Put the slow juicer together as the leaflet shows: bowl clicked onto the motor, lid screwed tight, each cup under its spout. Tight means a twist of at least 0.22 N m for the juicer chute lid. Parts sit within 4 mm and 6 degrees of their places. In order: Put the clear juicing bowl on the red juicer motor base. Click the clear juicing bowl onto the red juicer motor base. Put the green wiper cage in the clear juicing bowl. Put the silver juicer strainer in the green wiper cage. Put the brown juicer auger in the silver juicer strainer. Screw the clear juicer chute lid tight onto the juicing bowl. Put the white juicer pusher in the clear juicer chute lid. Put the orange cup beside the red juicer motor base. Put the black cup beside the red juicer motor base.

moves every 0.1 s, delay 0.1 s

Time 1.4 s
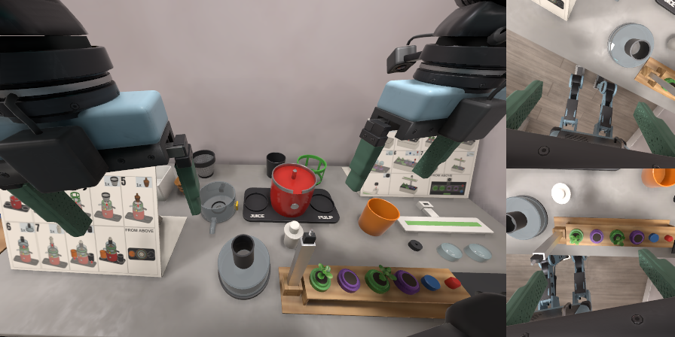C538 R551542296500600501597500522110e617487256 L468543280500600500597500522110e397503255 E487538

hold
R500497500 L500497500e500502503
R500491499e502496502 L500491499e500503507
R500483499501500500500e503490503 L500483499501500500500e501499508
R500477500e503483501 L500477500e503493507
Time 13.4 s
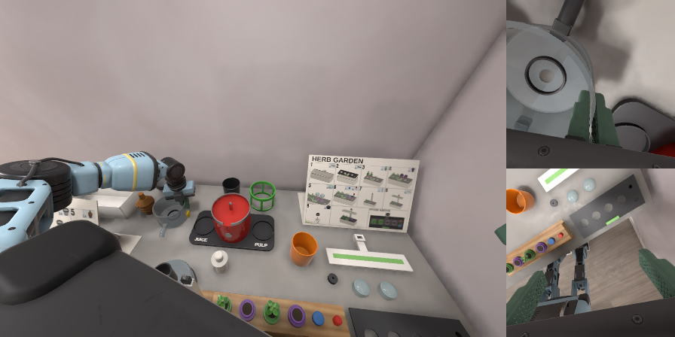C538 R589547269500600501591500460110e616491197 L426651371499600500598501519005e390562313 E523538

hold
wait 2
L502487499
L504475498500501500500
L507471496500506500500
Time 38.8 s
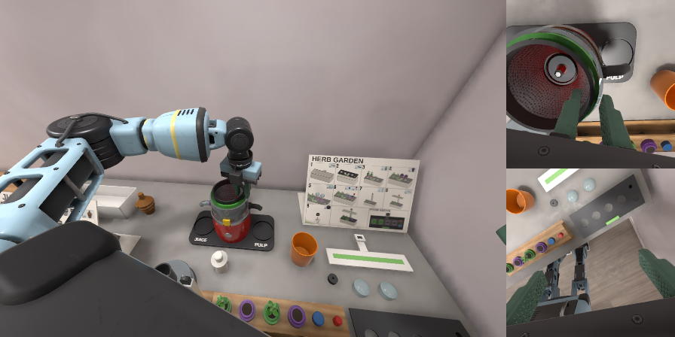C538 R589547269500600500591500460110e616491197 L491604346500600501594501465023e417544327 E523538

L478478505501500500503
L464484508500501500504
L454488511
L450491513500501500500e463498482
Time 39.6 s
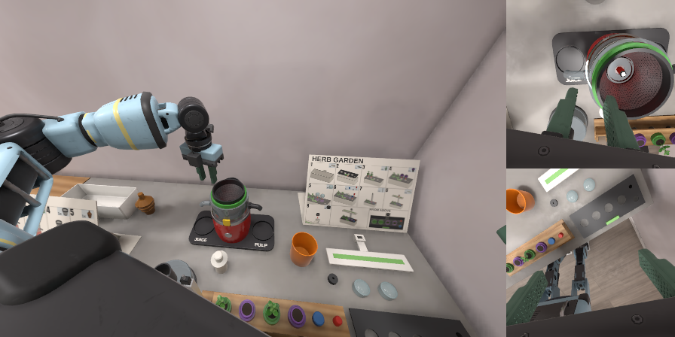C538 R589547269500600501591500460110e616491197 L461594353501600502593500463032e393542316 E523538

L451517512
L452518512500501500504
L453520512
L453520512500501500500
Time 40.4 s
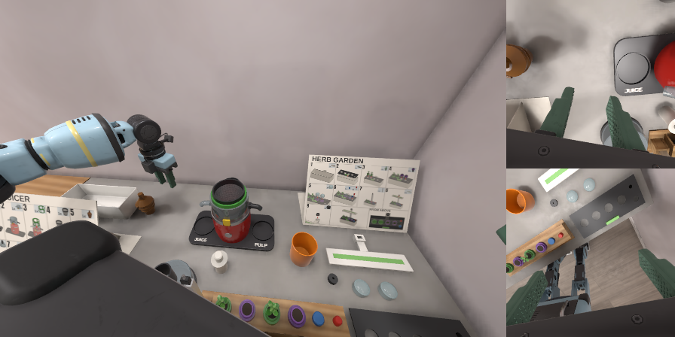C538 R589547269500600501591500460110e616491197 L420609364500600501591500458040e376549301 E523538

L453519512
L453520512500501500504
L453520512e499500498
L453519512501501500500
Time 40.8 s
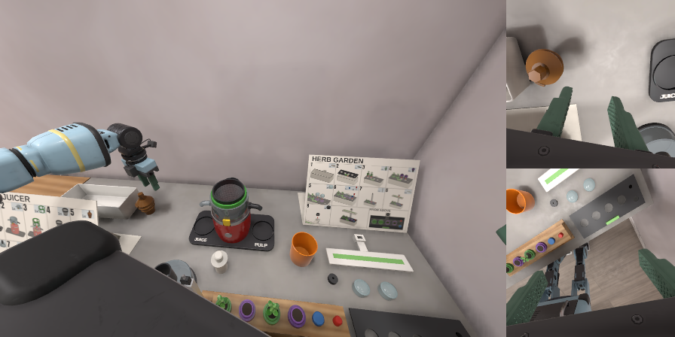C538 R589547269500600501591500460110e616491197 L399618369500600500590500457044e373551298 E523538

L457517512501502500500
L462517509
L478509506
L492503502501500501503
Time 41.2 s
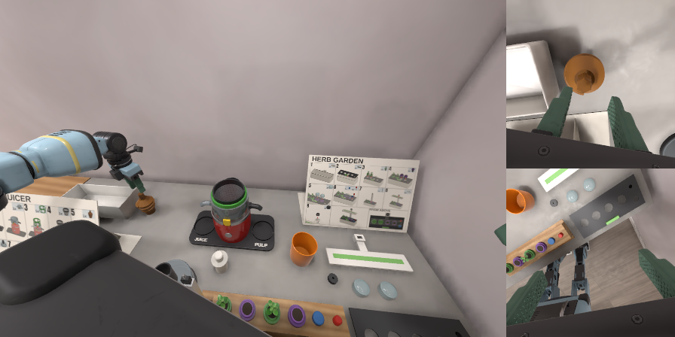C538 R589548269500600500591500460110e616491197 L381626374501600500589499455044e375552299 E523538

hold
hold
hold
hold
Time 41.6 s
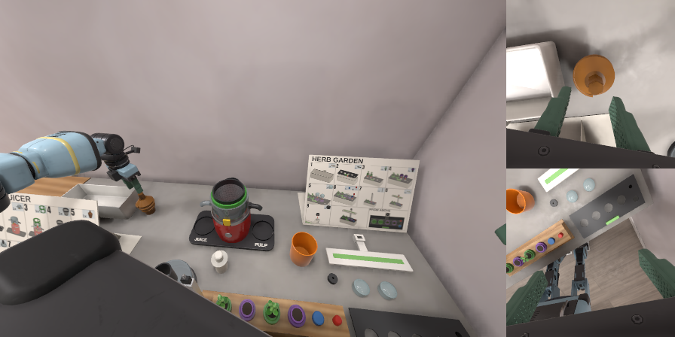C538 R589547269500600501591500460110e616491197 L379626374500600501589500455047e375552299 E523538

L502503500499495500500
L504507500499490500500
L505513500499489500500
L504517500499490499500
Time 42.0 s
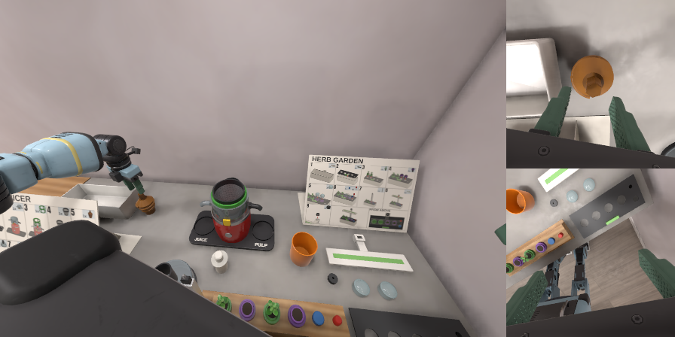C538 R589547269500600500591500460110e616491197 L380628374500600500593500463047e375552300 E523538

L502521500
L500522500500498500500
L500515500
hold
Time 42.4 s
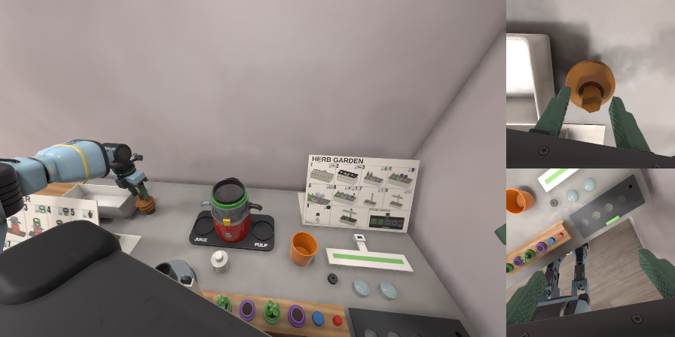C538 R589547269500600500591500460110e616491197 L380637374500600499595500470047e378555302 E523538

L500500500
L500500499500500500460
L500500500500500500460
L500500500500500500461
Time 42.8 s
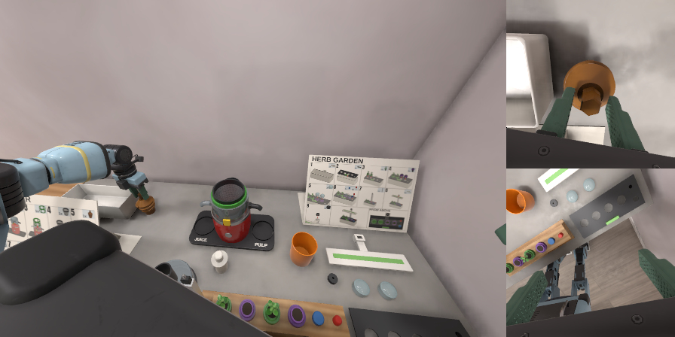C538 R589547269500600501591500460110e616491197 L380638374500600499595500470032e378555303 E523538

hold
hold
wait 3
L502486500
L506473499
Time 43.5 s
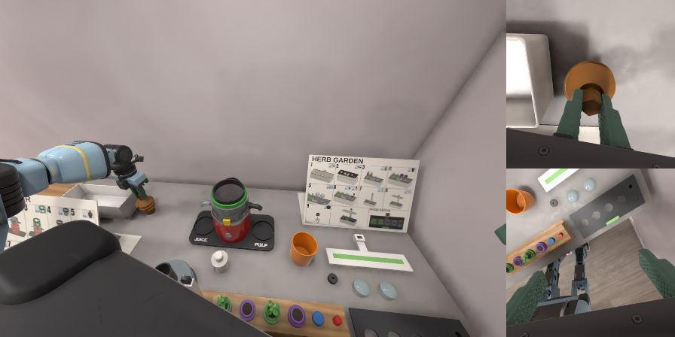C538 R589547269500600500591500460110e616491197 L380637374500600499595500470020e378555302 E523538

L515465496500501500500
L526465493500503500500
L534464491500504500500
L539463490500504500500
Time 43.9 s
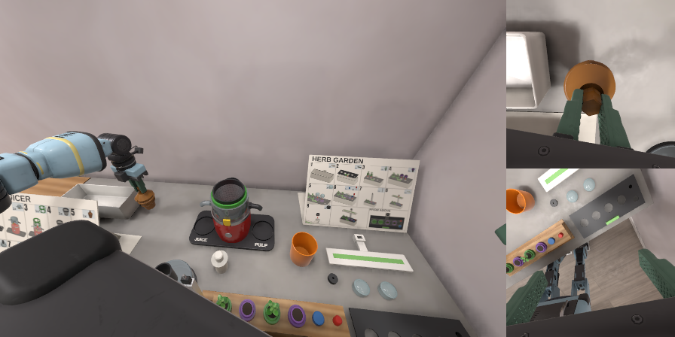C538 R589547269500600500591500460110e616491197 L387625372500600499595500468020e375552299 E523538

L540463490500504500500
L541462490500504499500e501490502
L541462489500504499500
L541462489500504500500
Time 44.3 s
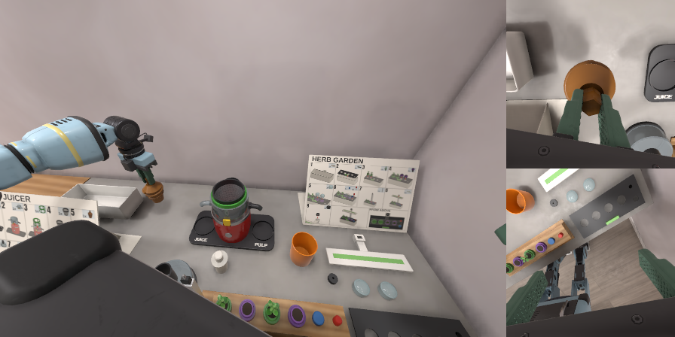C538 R589547269500600500591500460110e616491197 L404609368500600500593500463020e374549298 E523538

L541464489499504500500
L541463491499505499500
L541463490500505500500
L541463490500504500500
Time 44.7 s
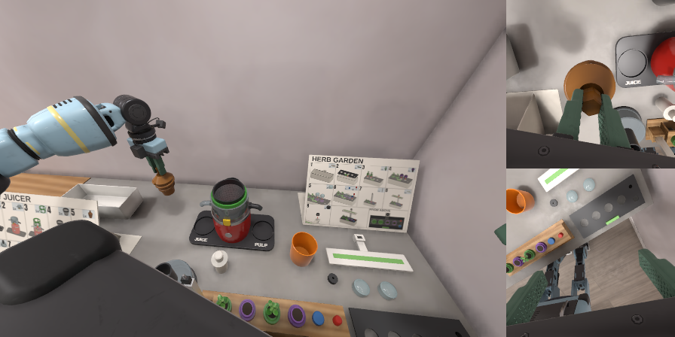C538 R589548269500600500591500460110e616491197 L421593364500600500590499457020e377545302 E523538

L541463489500504500500e517484516
L542463489500504499500
L544467489500505499500
L546473488499506500500
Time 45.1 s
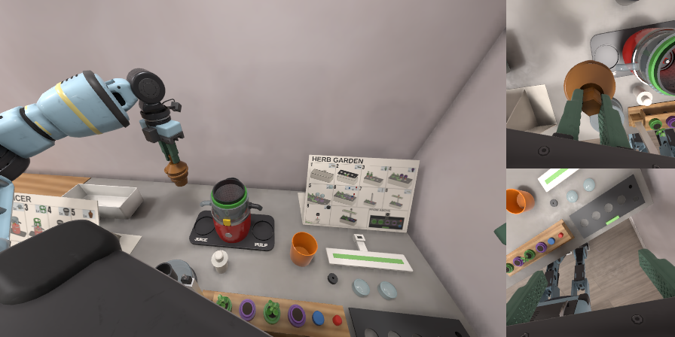C538 R589548270501600501591500460110e616491197 L439577360500600500588500452020e384540308 E523538

L549481488500506500500
L552491487500504500500e530487519
L553503486500503500500
L551510487500504500500
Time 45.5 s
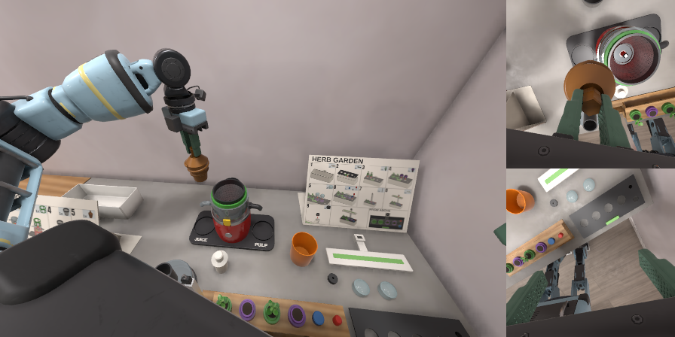C538 R589548269501600500592500460110e616491197 L460569354500600500584500445020e396534317 E523538

L543513489500504499500
L532514492
L517509496500501499500
hold
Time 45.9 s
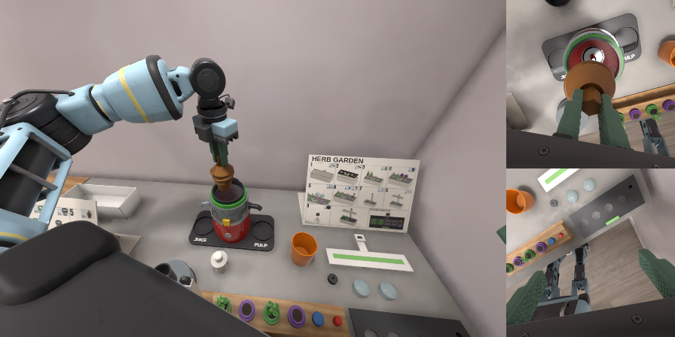C538 R589547269500600500591500460110e616491197 L478574349500600500581500441020e407533323 E523538

L500499500
hold
L500502500
L500512502
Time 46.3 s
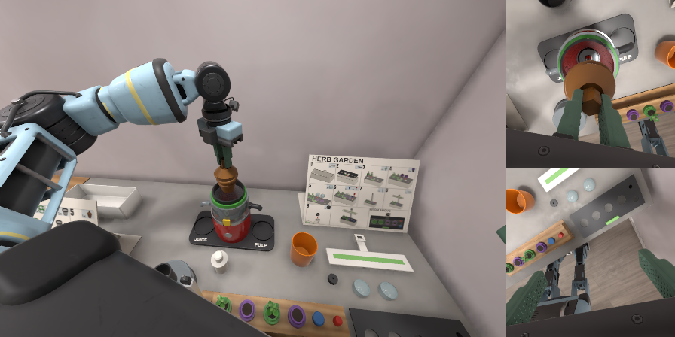C538 R589547269500600501591500460110e616491197 L479575349501600500581499441020e408534323 E523538

L499523503
L498528503e497508500
L499528503
L500526502
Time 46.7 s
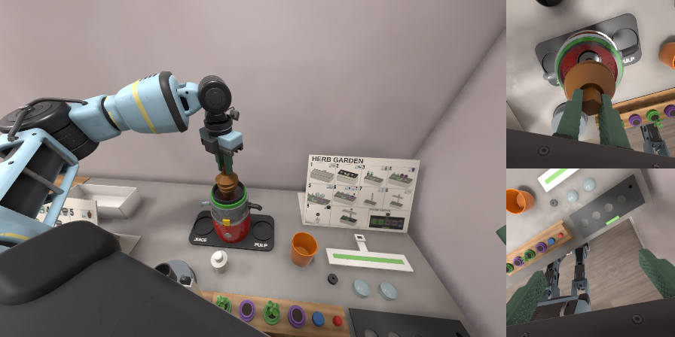C538 R589547269500600500591500460110e616491197 L479583350501600500581499441020e407537323 E523538

L500525500
L500521500
L500518500
L500518500
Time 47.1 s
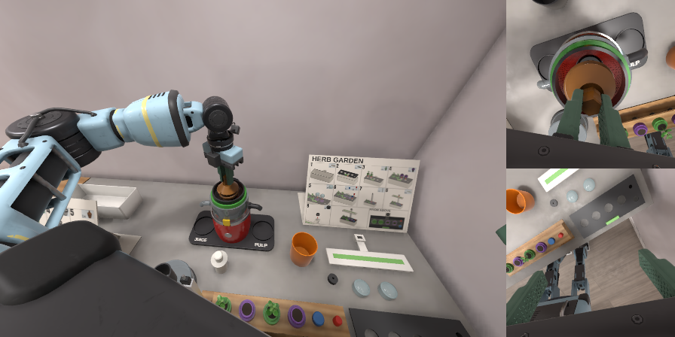C538 R589547269500600500591500460110e616491197 L479594350501600500581499441020e407541323 E523538

L500519500
L500516500
L500510500
L500504500
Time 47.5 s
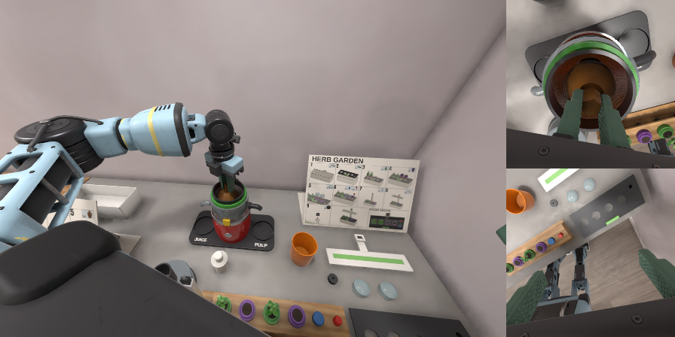C538 R589547269500600500591500460110e616491197 L479602350501600500581499441020e407544324 E523538

hold
hold
hold
L500502500500500500522
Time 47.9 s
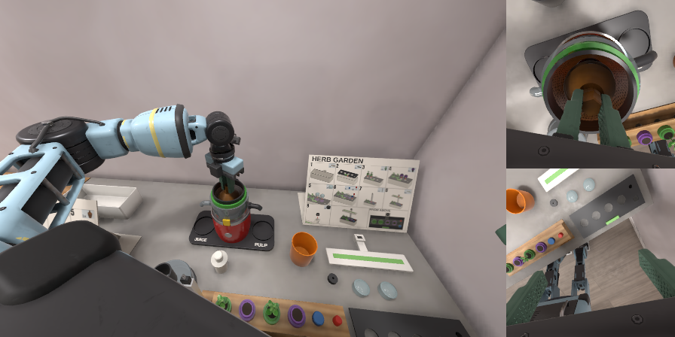C538 R589547269500600500591500460110e616491197 L479602350501600500581500441020e407545324 E523538

L500500500
hold
hold
hold
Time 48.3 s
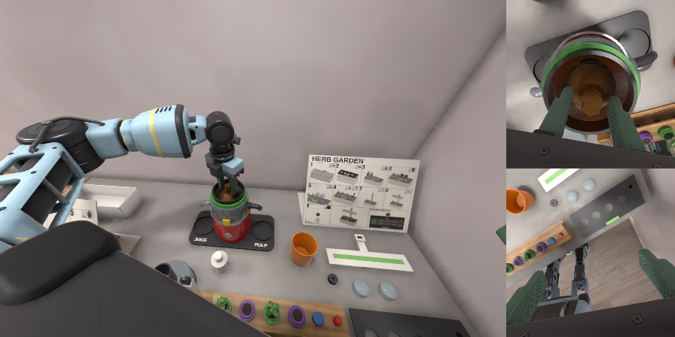C538 R589547269500600500591500460110e616491197 L479602350500600500581500441042e407545324 E523538

hold
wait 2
R500486500 L500487499
R500470500 L500475497500500500510e500487499
R500458500 L501473486500497500500
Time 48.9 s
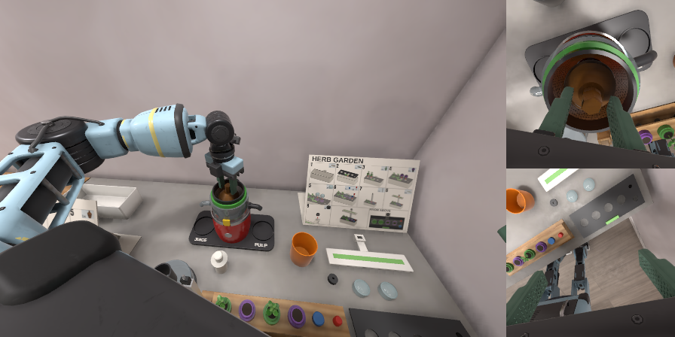C538 R589545269500600500591500460110e615490196 L479600350500600500581500441042e407544324 E523538

R499455500 L500483472500494501518
R500459500 L501501464500490501500
R500467500 L501519462499488500513
R500481500 L501529471499489500500
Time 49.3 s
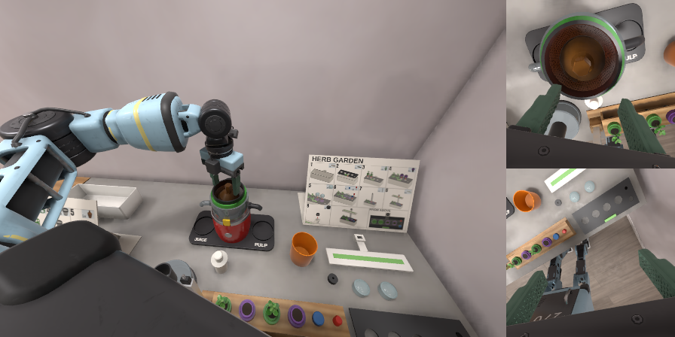C538 R589527269500600501591500460110e611486196 L480593340500600501585500448069e405540323 E523538

L501528483500491500500
L501517492
L500506497
hold
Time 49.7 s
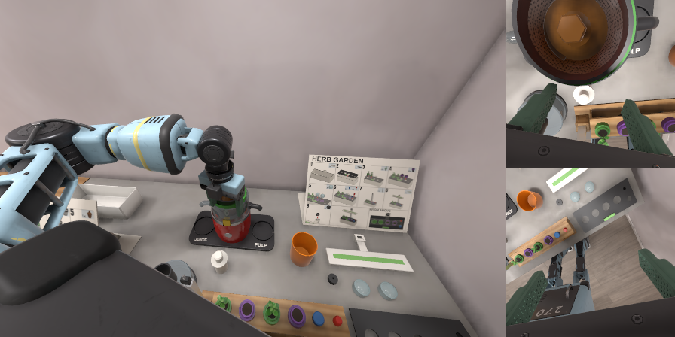C538 R589522269500600500591500460110e609485197 L480603331500600500591500459079e404545322 E523538

hold
B500500501
B498497510
B494493526
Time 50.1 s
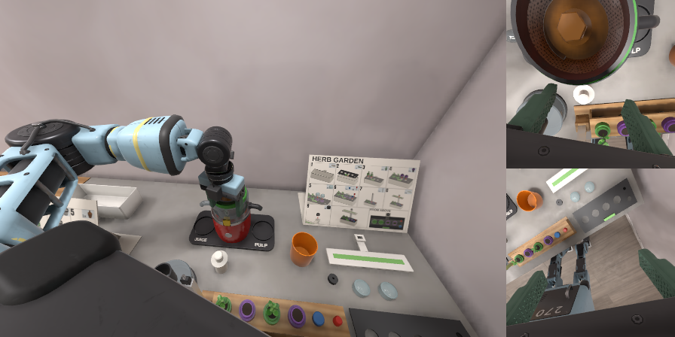C538 R589522269500600500591500460110e609485196 L480604331500600500591500459079e404545323 E523538

B491488543
B489485556
B487483564
B487483564
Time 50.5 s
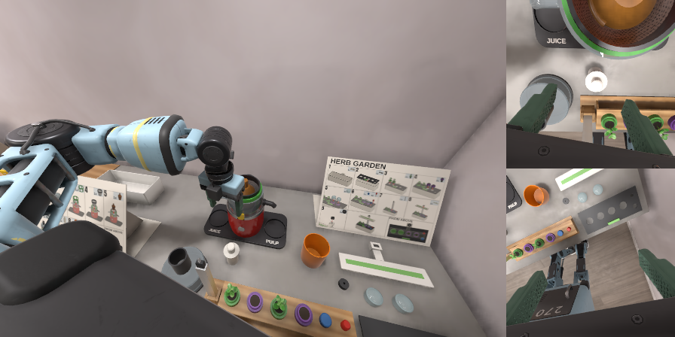C538 R589522269500600500591500460110e608485195 L480604331500600500591500459079e406545326 E523538

R500500501 B488484559
B490487548
B494491532
B498497513
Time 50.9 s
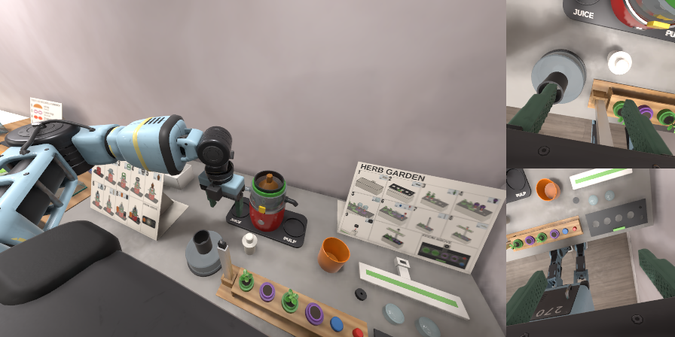C538 R589522269500600500591500460110e609485196 L480604331500600500591500459079e405545324 E523538

L500501502
hold
hold
hold
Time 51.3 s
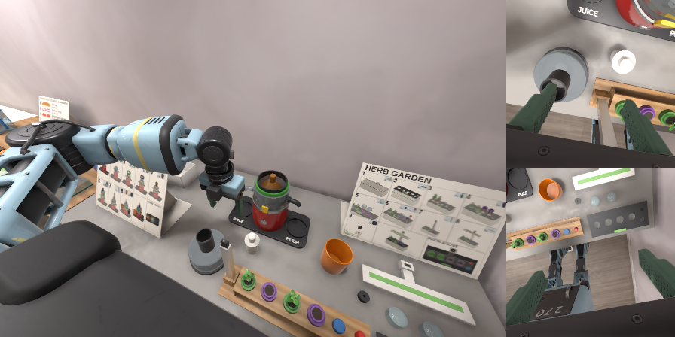C538 R589522269500600500591500460110e609485196 L480604331500600500591500459079e404545322 E523538

hold
hold
hold
hold
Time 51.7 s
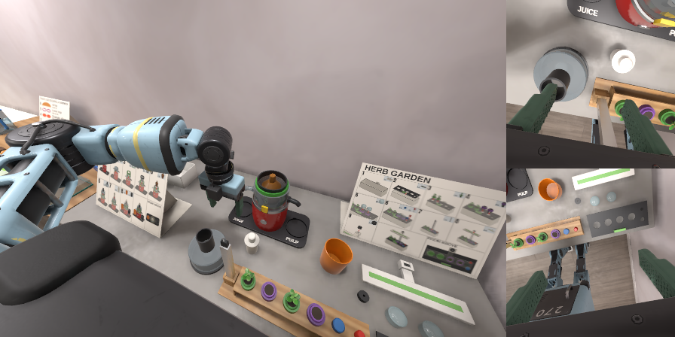C538 R589522269500600500591500460110e609485197 L480604331500600500591500459079e404545322 E523538

hold
L488506508500499500500
L474514517
L464522517
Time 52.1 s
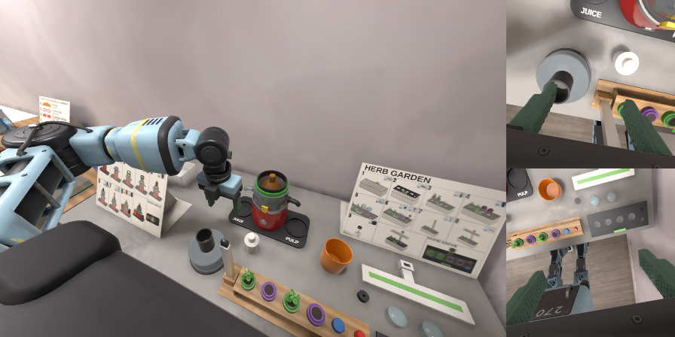C538 R589522269500600501591500460110e609485197 L478605333500600500591500459079e402545322 E523538

L461527509500499500500
L464529491
L471528474
L481523468
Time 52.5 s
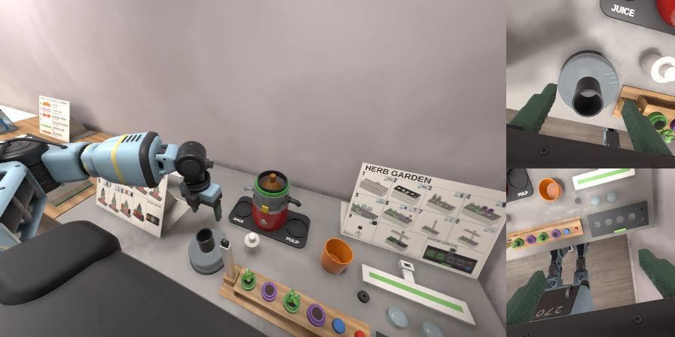C538 R589522269500600500591500460110e609485196 L461617333500600500592500461079e390550314 E523538

L489516472
L495508484
hold
L500500499
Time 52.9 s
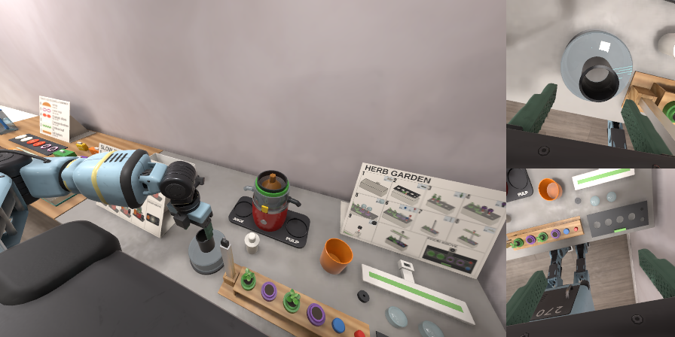C538 R589522269500600500591500460110e609485197 L457623324500600500592500461079e383553308 E523538

hold
L501502500
L506511502e507500507
L510520504
L508526504500501500500
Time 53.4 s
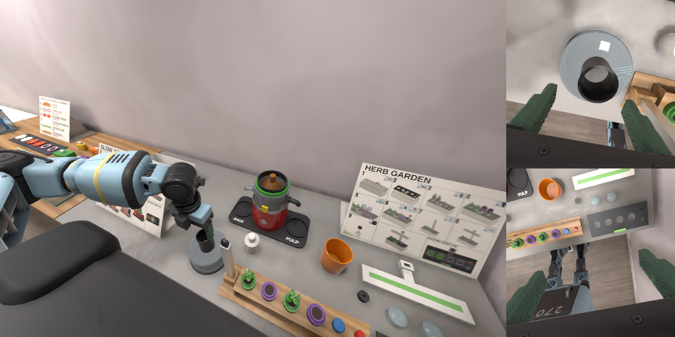C538 R589522269500600500591500460110e609485197 L457624324500600500592500461079e384553309 E523538

L504528502
L501528500
L500525499
L500515500
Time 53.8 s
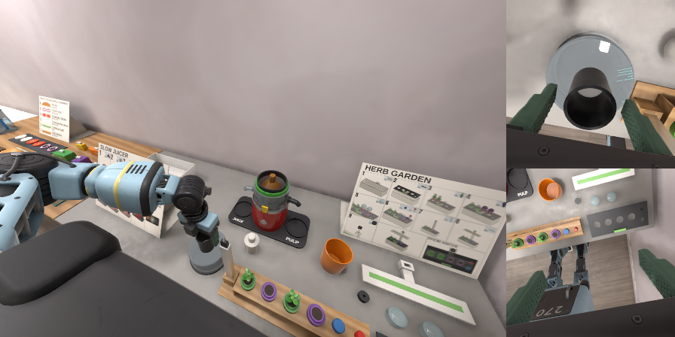C538 R589522269500600500591500460110e609485196 L460636325500600500592500460079e388557312 E523538

L500505500
hold
L500500500500500500460
L500500500500500500460
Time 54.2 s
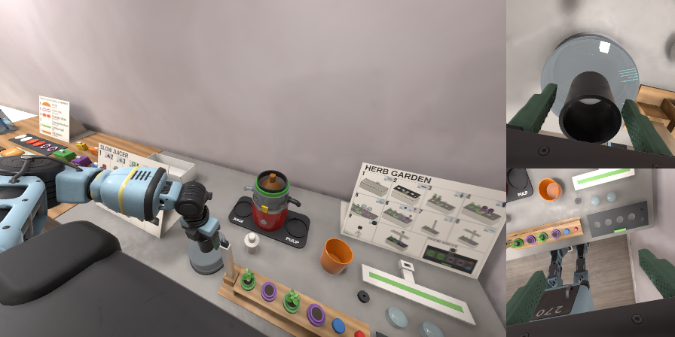C538 R589522269500600500591500460110e609485196 L460640325500600500592500460079e389558312 E523538

L500500500500500500460
L500500500500500500460
L500500500500500500490
L500500500500500500490
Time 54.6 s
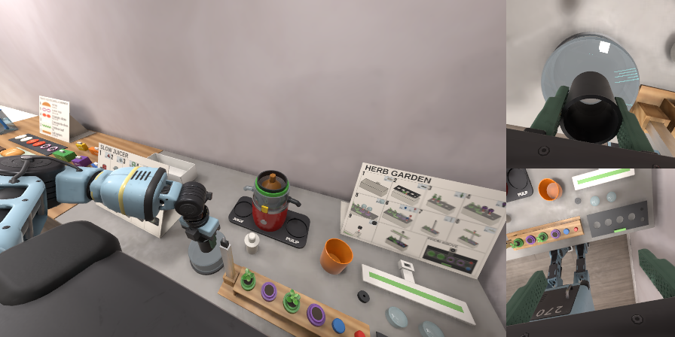C538 R589522269500600500591500460110e609485197 L460640325500600500592500460052e389558312 E523538

L500500500500500500490
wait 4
L500486502
L500473505500499500500
L499465514500496500500
L499463523500493500500e498484500
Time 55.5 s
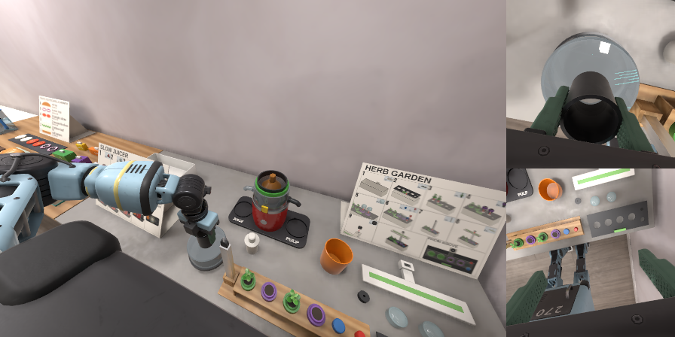C538 R589522269500600500591500460110e609485196 L460633326500600500592500461052e388557312 E523538

L499460531500491499500
L499458535500490500500
L501457534500489500500
L506455532500489500500
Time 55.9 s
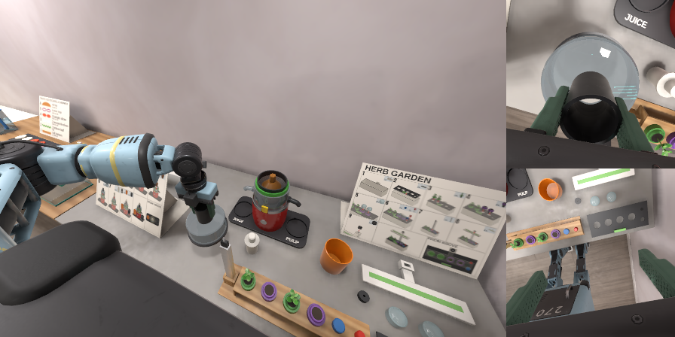C538 R589522269500600500591500460110e609485197 L459616340500600500597500474052e388550312 E523538

L513454528500489500500
L519454524500489500500e521482514
L525455518501489500500e526480515
L530456513501489500500e529480515
